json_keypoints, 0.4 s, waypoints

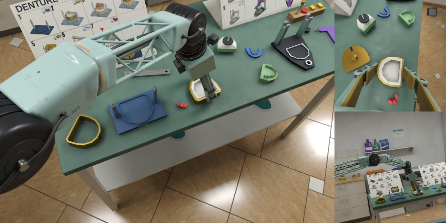R 1106 518 36, 30 2 -96, 4 -100 0, 94. Camera 756 63 832, 21 45 -87, 91 -41 1
{"arm": {"points": [1070.7, 515.8, 150.9, 1103.9, 574.8, 36.6, 1108.4, 460.6, 36.0]}}

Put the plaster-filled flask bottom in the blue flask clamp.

{"arm": {"points": [1070.2, 515.3, 199.3, 1103.9, 568.9, 85.0, 1107.9, 465.8, 84.5]}}
